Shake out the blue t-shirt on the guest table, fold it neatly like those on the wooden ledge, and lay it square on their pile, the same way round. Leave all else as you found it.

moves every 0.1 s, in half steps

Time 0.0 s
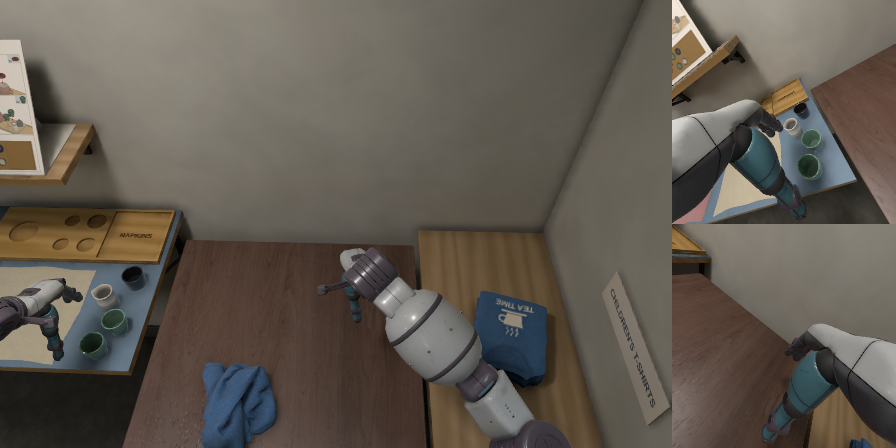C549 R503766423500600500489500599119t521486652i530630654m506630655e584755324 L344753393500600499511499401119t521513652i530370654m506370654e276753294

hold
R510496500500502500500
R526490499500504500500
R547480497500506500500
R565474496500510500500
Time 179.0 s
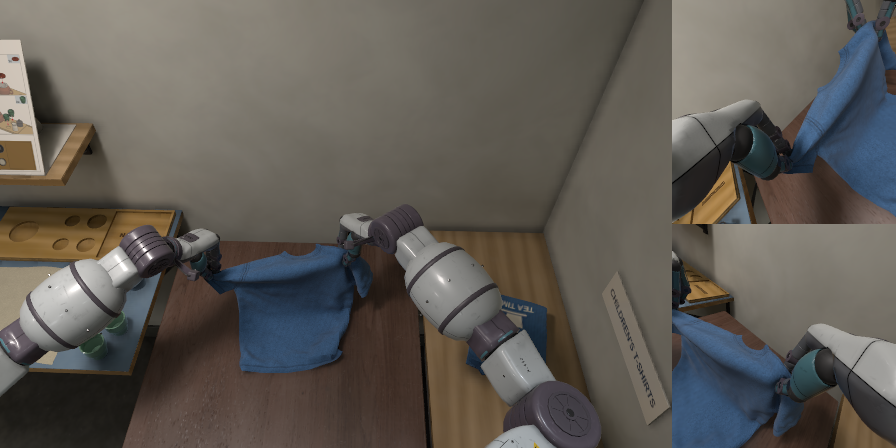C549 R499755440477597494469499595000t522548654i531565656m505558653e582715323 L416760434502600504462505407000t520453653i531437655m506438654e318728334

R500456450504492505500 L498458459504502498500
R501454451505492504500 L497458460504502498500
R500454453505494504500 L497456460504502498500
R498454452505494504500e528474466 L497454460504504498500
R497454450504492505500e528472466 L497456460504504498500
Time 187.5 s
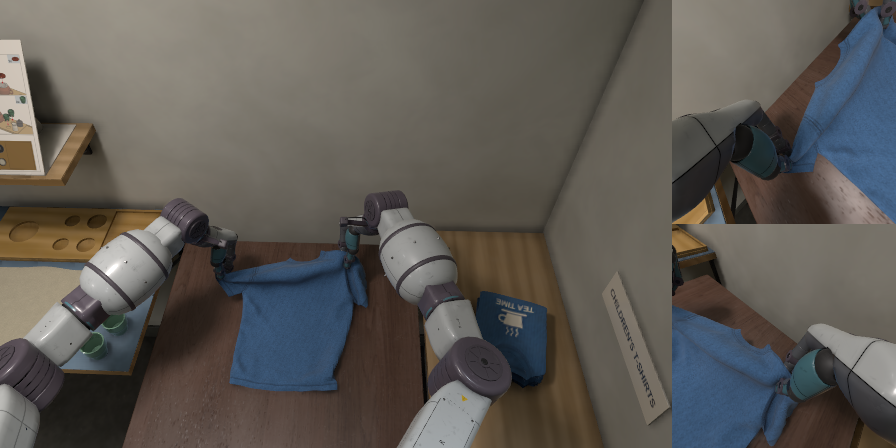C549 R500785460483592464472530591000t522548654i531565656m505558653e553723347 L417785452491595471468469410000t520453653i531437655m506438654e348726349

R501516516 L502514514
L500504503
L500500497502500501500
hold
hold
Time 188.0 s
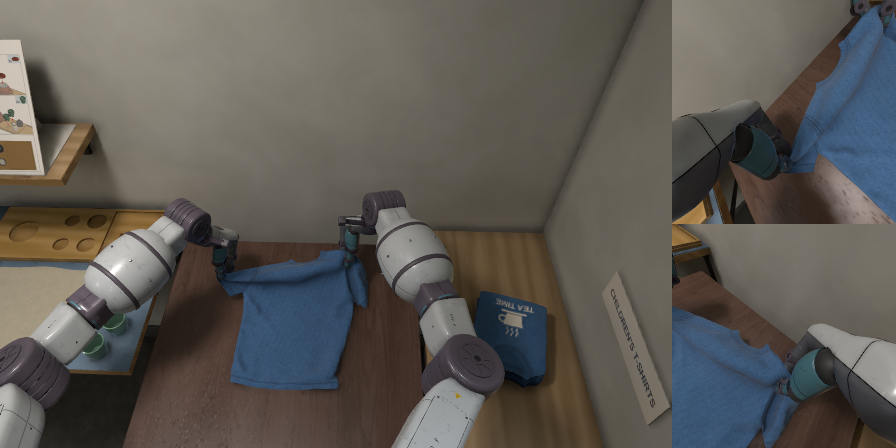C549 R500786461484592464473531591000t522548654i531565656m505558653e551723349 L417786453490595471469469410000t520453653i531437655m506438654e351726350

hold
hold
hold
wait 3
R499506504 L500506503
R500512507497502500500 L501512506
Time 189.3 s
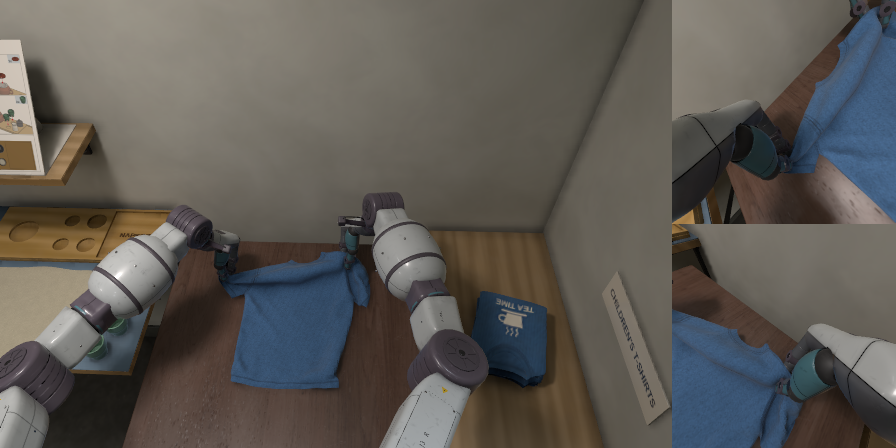C549 R500793465483591462476534591000t522548654i531565656m505558653e544724352 L417793455491596475469473409000t520453653i531437655m506438654e352730349

R502530511497504498500 L498528506510500497500
R502528511497504498500 L496530505510500497500e487514491
R501530508497504498500 L496530505510500497500
R502524507498504499500 L498522506510500497500
R502520504498502499500 L499518502507500498500
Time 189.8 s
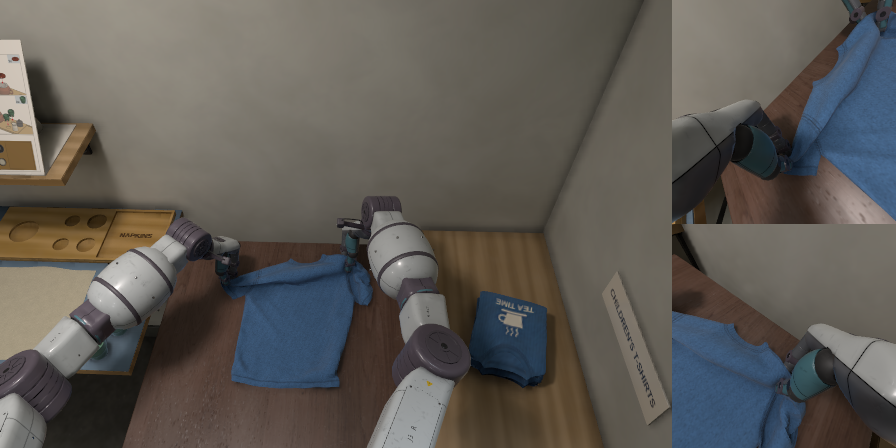C549 R501800467482590459480537591000t522548654i531565656m505558653e537725356 L416800457494598482468481407000t520453653i531437655m506438654e349734347

hold
R502502501
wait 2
Rt504534485m501493496
Rt502522490i498486494m501502498
Rt500498497i498507499m500513500
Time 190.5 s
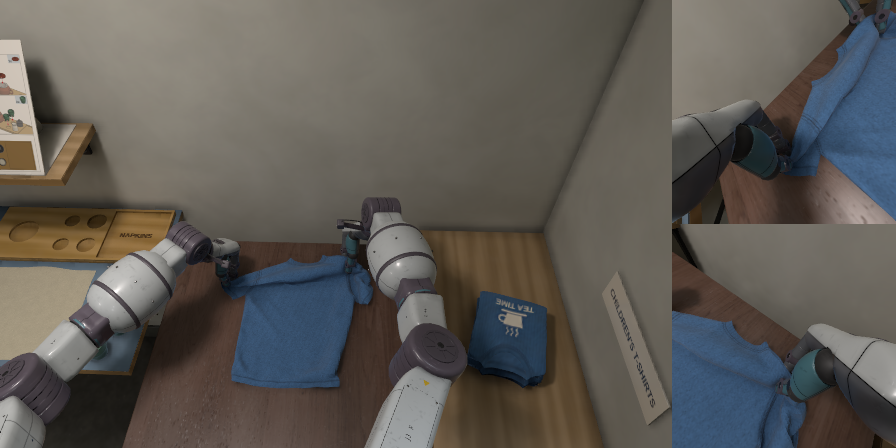C549 R501801467483590459480537591000t522548654i532565656m505559653e536725356 L416801457494598483468483407000t520453653i531437655m506438654e349735346

Rt500481500i498515499m500527502
Rt500478500i498522499m500523501
Rt500479501i499521499m500518501
Rt500492500i500511500
Ri500503500
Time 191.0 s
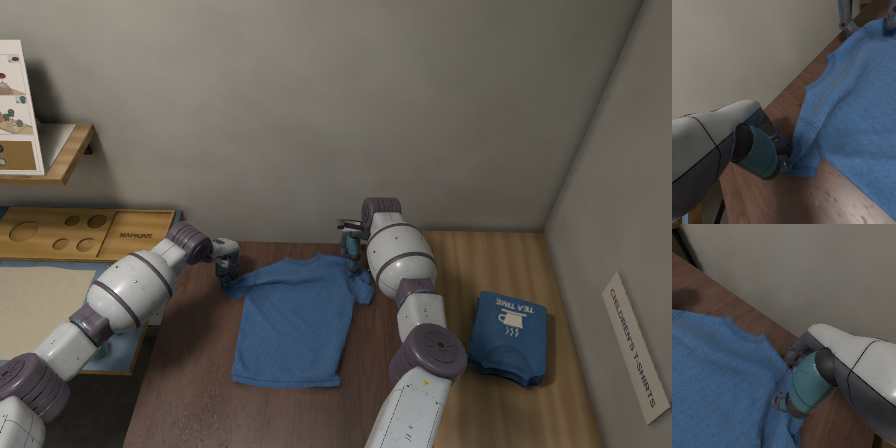C549 R501801467483590459480537591042t521526653i529589654m506587654e536725356 L416801457494598483468482407000t520453653i531437655m506438654e349735346

Rt500501500
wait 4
Rm501502501
hold
hold
Rm500502501
hold
R500498500
R500488503502498501500
R504474505503496502500
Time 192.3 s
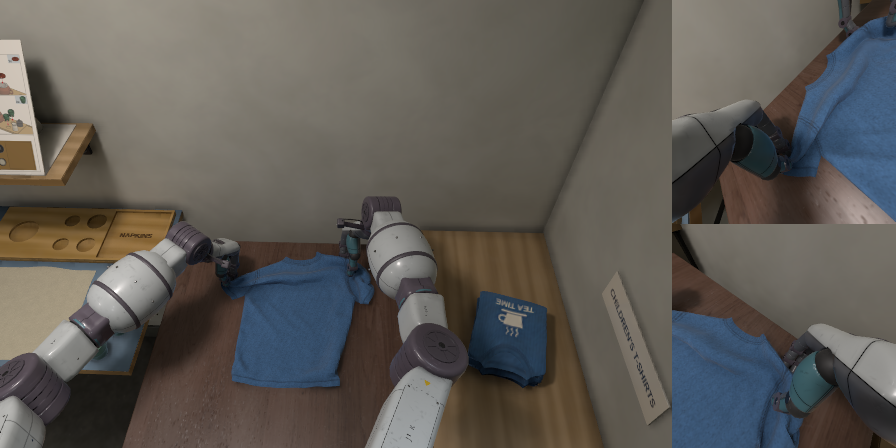C549 R501800468483590460479537591042t522527653i529589654m506590655e537725356 L416801457494598483468482407000t520453653i531437655m506438654e349735346

R508454509506494502500m499500500
R514444508508492503500m500499499 L500500500
R518444506509490504500
R520450503509486504500
R524454501511482506500
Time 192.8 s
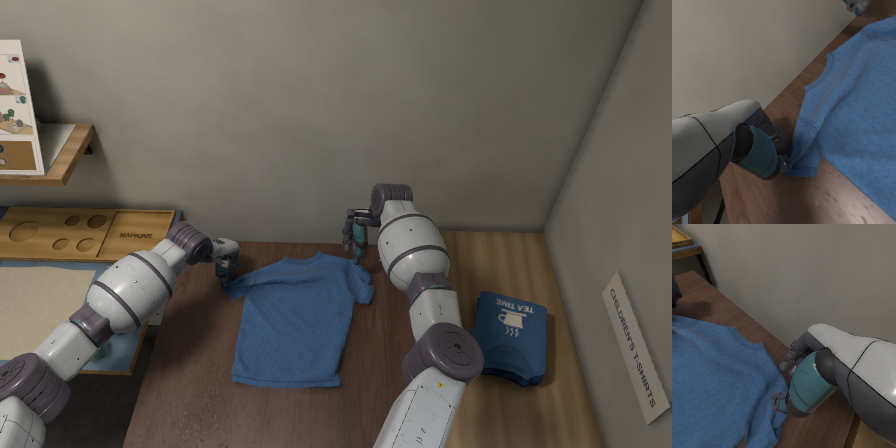C549 R505787469484592465470529591041t522527653i529589654m506589654e542722354 L416801457494598483468482407000t520453653i531437655m506438654e349735346

R528456499512478507500e530484490
R533460492511476508500
R537458490513476509500
R543464485513474509500
R549466484511474508500
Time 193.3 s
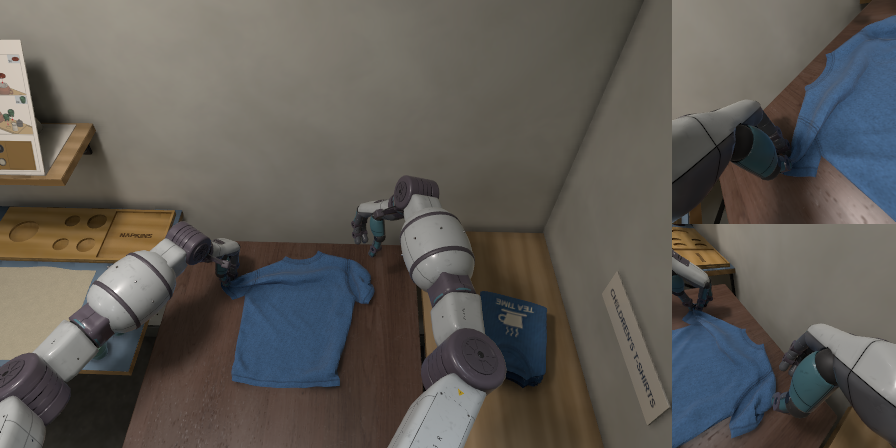C549 R515776467484595473449515584041t522527653i529589654m506589654e551719350 L416801457494598483468482407000t520453653i531437655m506438654e349735346

R551466481511476508500
R554470478511476508500
R560474472511476508500
R560478472511476508500
R552484476510480507500
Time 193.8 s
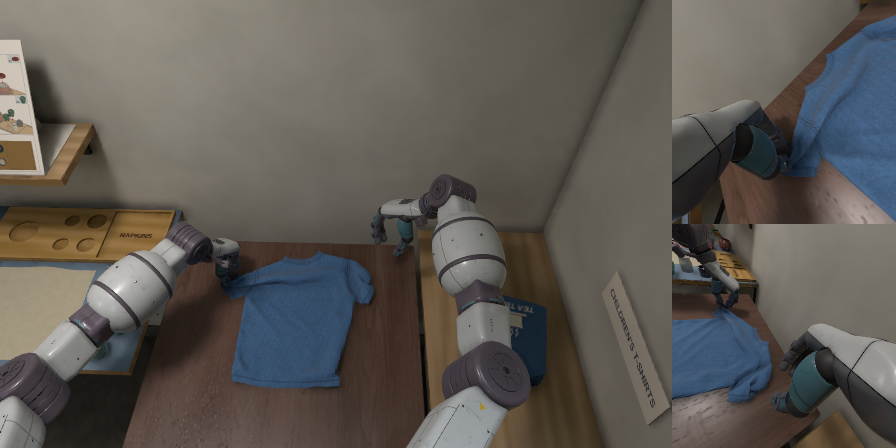C549 R529769461483597481431502572041t522527653i529589654m506589654e559719344 L416801457494598483468483407000t520453653i531437655m506438654e349735346

R537490483505486506500
R520496490
hold
hold
hold
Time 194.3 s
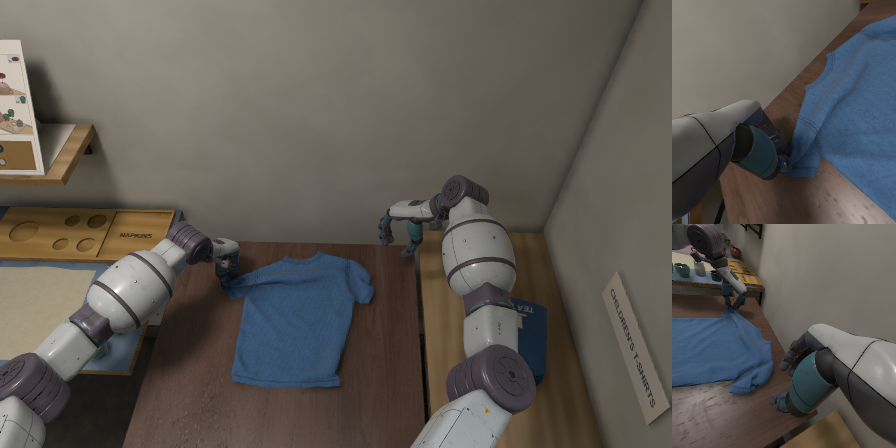C549 R533768459482597481428500569041t522527653i529589654m506589654e561719343 L416801457494598483468482407000t520453653i531437655m506438654e349735346

hold
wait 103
L500504503501500498500t505468486i497522490m501509495
L500506507504500498500t503482492i498509495m500499498
L498506509506500499500t502504498i499489500m500487500
L499504512506500499500t501517500i499480500m500481500
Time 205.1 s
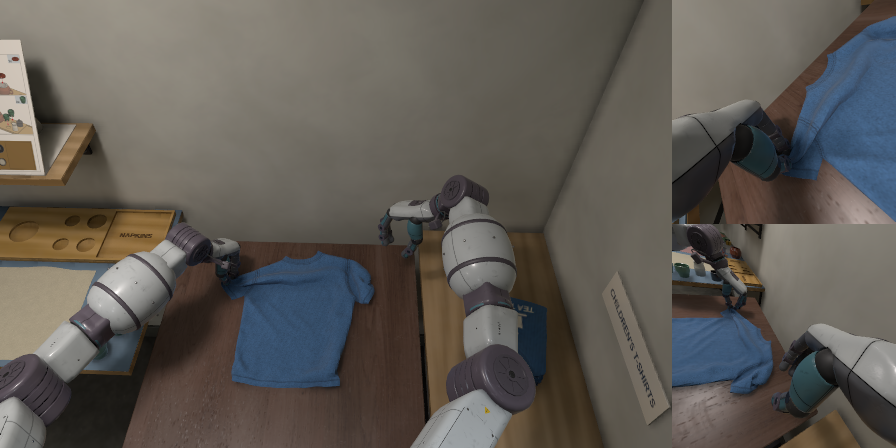C549 R533768459482596481428500570041t522527653i529589654m506589654e561719343 L416802459495599486468485407000t520452652i530434655m506434653e349735346

L501500513506500499500t502521501i499480500m500483500
L502496514507500498500i499483500m500485501
L501492513t500506501i500493500m500492501
L498492509504502498500i500498500m500496501
L499490504t500499500
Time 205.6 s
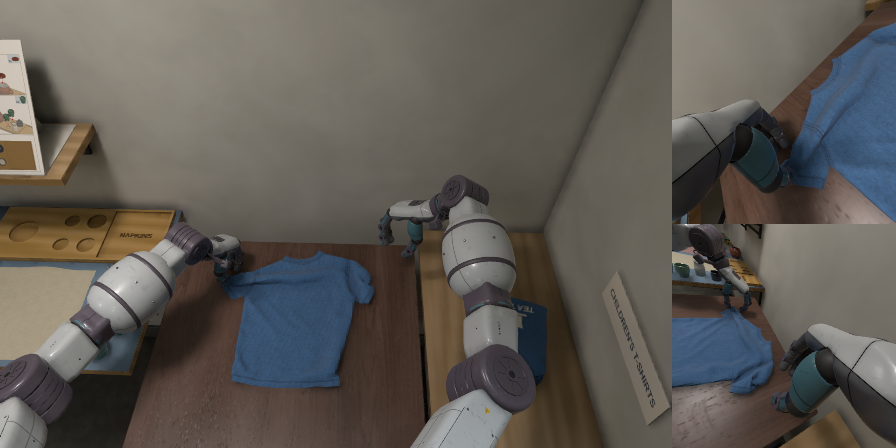C549 R533768459482596481428500570041t522527653i529589654m506589654e561719343 L417801462497599490467489406038t521471654i530413655m506413655e349735346

L499490502503502500500
L499486502
L499486502500504500500
L500484500500504500500
L500484500
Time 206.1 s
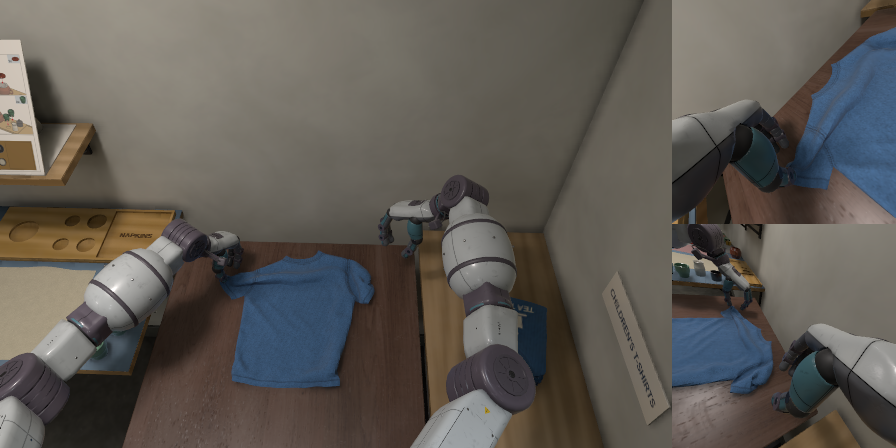C549 R533768459482596481428500570041t522527653i529589654m506589654e561719343 L416798462497600491465490407037t521471653i530413655m506413655e348734346

L500482500501502498500
L500480500501504498500
L500484500
L500488500
hold
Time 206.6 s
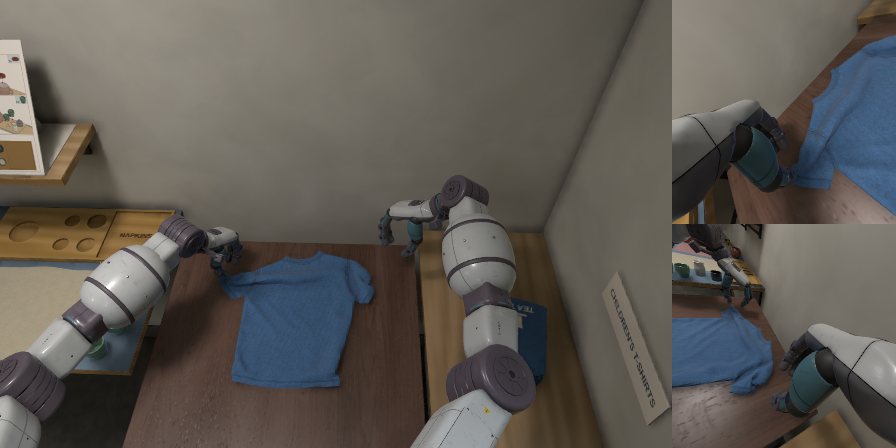C549 R533768459482596481428500570041t522527653i529589654m506589654e561719343 L416794462497600492463491408037t521471653i530413655m506413655e347733346

L500498500
hold
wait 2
R488502499501496498500 L502486487502506501500
R477502498502492497500e501496498 L505470469503514500500
R459504495505490496500 L506454448504520498500e443492480
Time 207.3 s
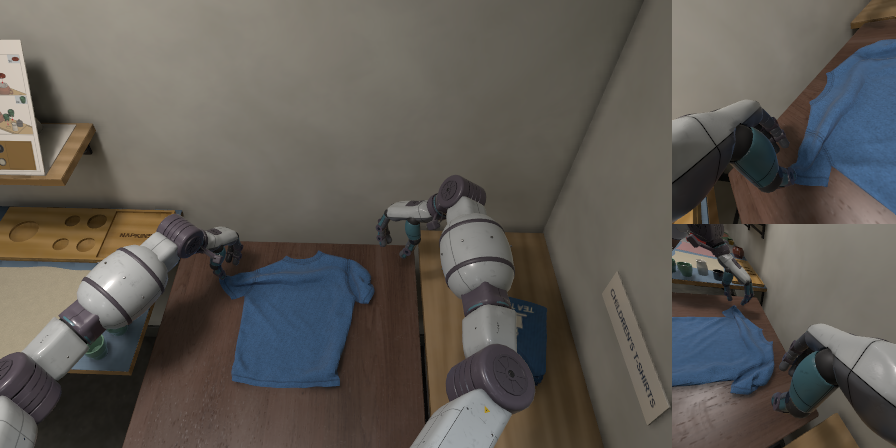C549 R531769459483597481426500568041t522527653i529589654m506589654e561719343 L417791460497600493459492409037t521471653i530413655m506413655e343733345

R448504494506488495500 L506450435504526498500
R435504494506486495500 L511460428502530497500
R430506493505486496500 L512482427501532496500
R428508497505486496500 L512496427500532497500
R422508497507484498500 L513498428500532497500e460506473
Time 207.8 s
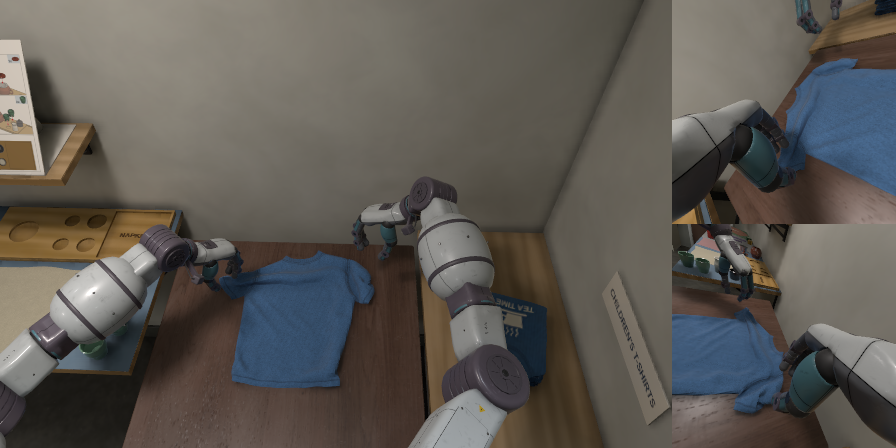C549 R515770458489598485419500558041t522527653i529589654m506589654e559721344 L419783442497600498437496422037t521471653i530413655m506413655e329734338

R418504497507484498500 L516498427500532497500e463504476
R416504496504486498500 L515498426500532497500
R414504499504486498500 L516498425500534497500
R413506500505486496500e466504519 L515498429500534497500
R411506499507484498500e466502519 L514500431500532497500
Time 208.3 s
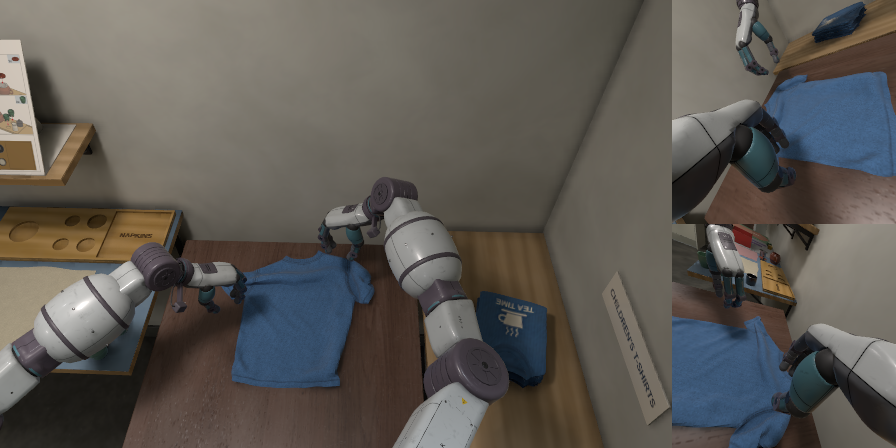C549 R494772458494599488412500547041t522527653i529589654m506589654e551724348 L423782423499600500417499444037t521471653i530413655m506413655e321736332

R410506498506484499500e462504522 L514502431500532497500
R410508498506486499500 L514502433498532499500
R411508499505486496500 L513502435498532499500
R411508499507486498500 L512506439498530499500
R411510499507486498500 L512512439498528499500
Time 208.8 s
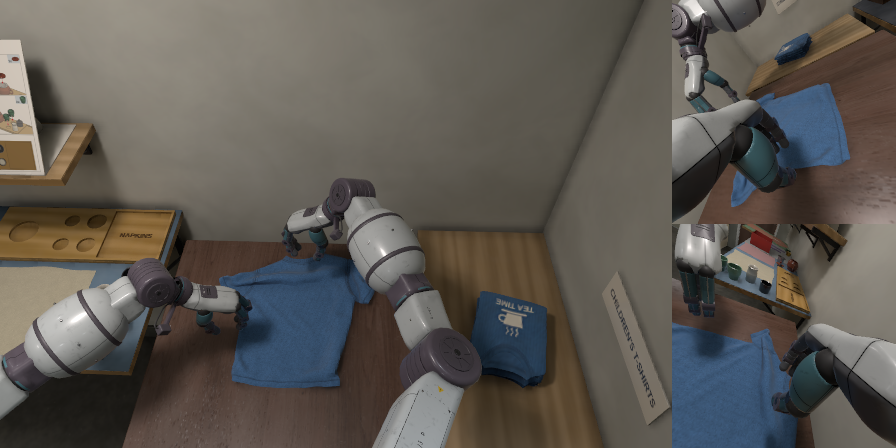C549 R471774458497600493406500535041t522527653i529589654m506589654e540725354 L426782406500600501405500468037t521471653i530413655m506413655e316738327

R410512498507488498500e454504518 L511518441498526499500e491506488
R408512497506488499500e451502519 L512522444498526499500
R408512497506488499500e449504519 L510528446499526502500
R411514499506488499500e444506518 L512530447499526502500
R426512500506490499500 L508526459497522500500
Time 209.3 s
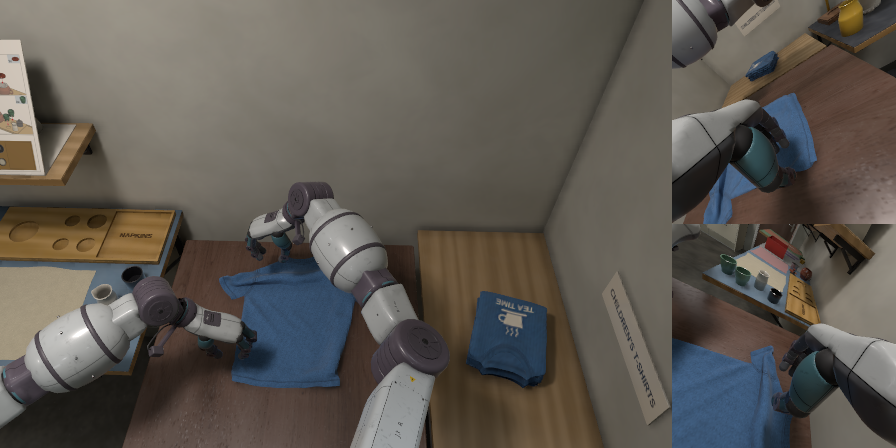C549 R447777458499600498403500524041t522527653i529589654m506589654e527726359 L429789392500600501400500491037t521471653i530413655m506413655e314740324

R446508500506492499500 L506518472498516499500
R471506499 L503510485
L502504494
hold
hold
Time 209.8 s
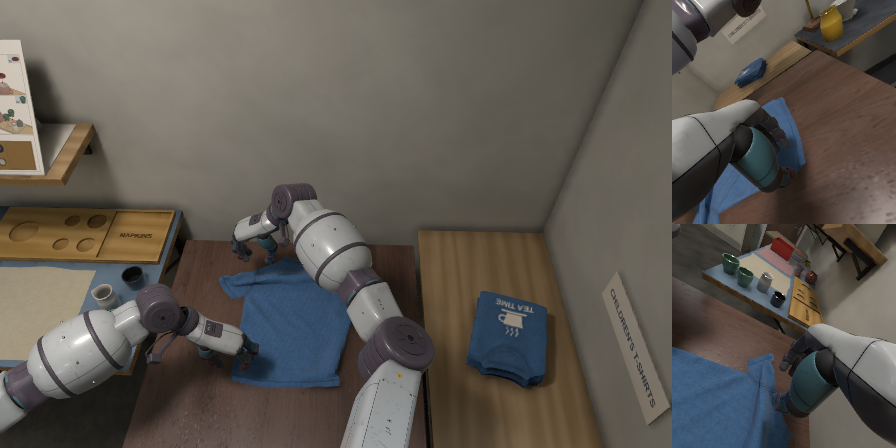C549 R440778458500600500402500521041t522527653i529589654m506589654e522727361 L430791388500600500400500498037t521471653i530413655m506413655e314742323

R484502501500496500500 L500500500500502500500
R467504501500494500500
R447510501500490500500 L500502500500502500500
R439516502500488500500 L498504499500502500500
R434524501500488500500 L498508499
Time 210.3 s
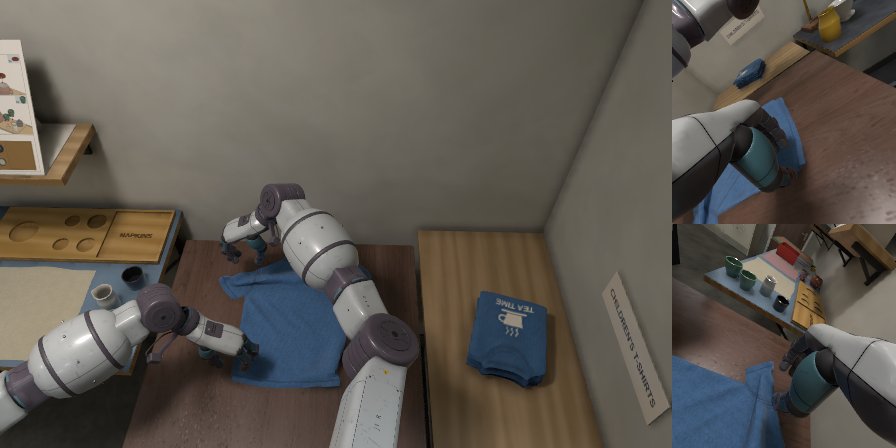C549 R431780459500600500401500514041t522527653i529589654m506589654e513727363 L430791388500600500400500500037t521471653i530413655m506413655e314742323

R439528502501488498500 L498508499500504500500
R446532502501488498500 L500510497
R452534502500488500500 L500512497500504500500
R454544501500488500500 L500516497500504500500
R459550502501490498500 L500520497500506500500
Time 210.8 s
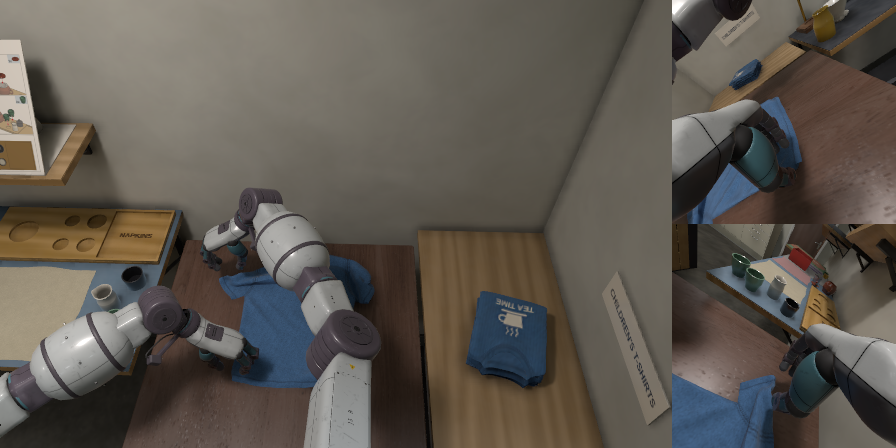C549 R417789459500600499400500504041t522527653i529589654m506589654e495728365 L429794387500600500400500503037t521471653i530413655m506413655e315743323

R472558501501492498500e448502499 L500530497
R487558501 L500538497500502500500
R497552500 L501538498500502500500
R500538500 L500530500
R500520500 L500520500
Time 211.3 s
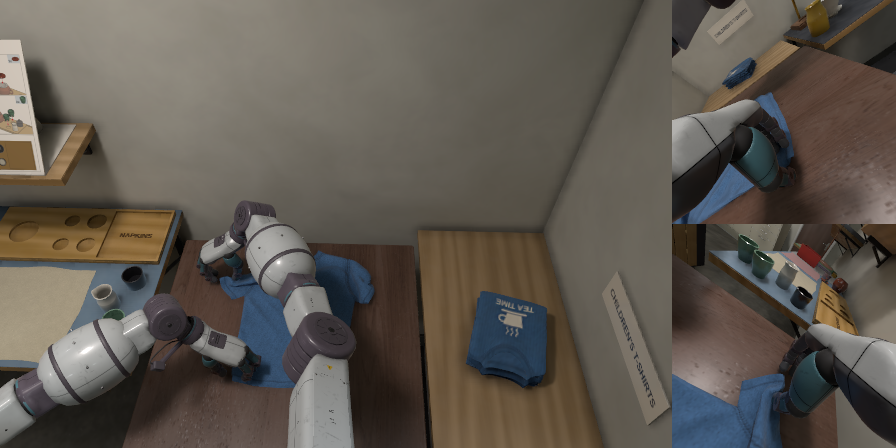C549 R413802459500600500400500500041t522527653i529589654m506589654e485730365 L430803387500600500400500506037t521471653i530413655m506413655e316747322

hold
L500500500
hold
R502502501
R500504500 L500502500
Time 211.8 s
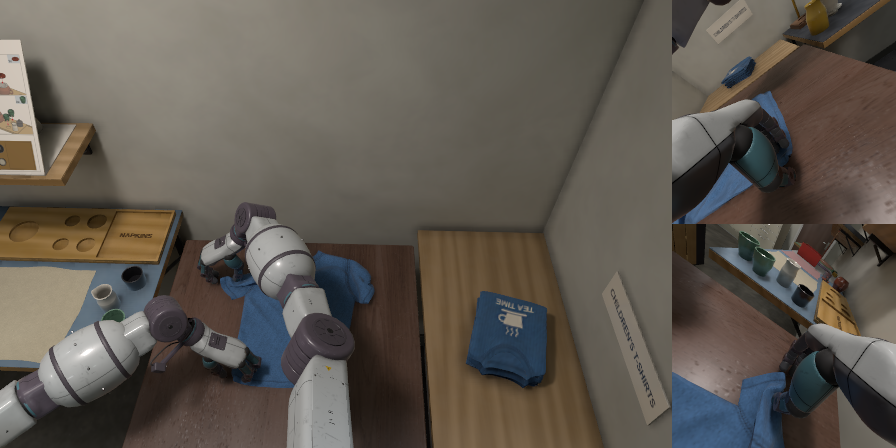C549 R413803460500600500400500500041t522527653i529589654m506589654e485730365 L429804387500600500400500506037t521471653i530414655m506413655e316747321

R500506500 L500506500
R500508500 L500508500
R500508500 L500508500i501500500
hold
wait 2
Rt500502500i500497500m500497500 Lt500496500i500503500m500504500
